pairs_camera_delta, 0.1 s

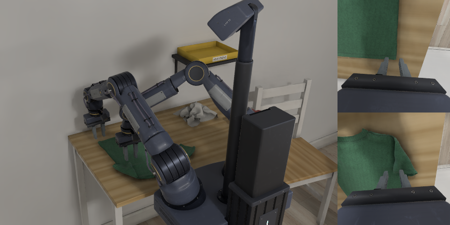R -162 187 1623, 1 88 47, -89 22 -40, 31. L -327 105 1781, 2 84 53, -87 28 -41, 29. Base. Camera 985, 2 -88 -47

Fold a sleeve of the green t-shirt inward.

R: position x=-3 y=+2 z=+0 rotation rx=+0.4 ry=+0.8 rz=+0.8 | L: position x=-1 y=+2 z=+3 rotation rx=-0.1 ry=-1.3 rz=-0.5 | base forward=+0 left=+0 turn_left=+0.0
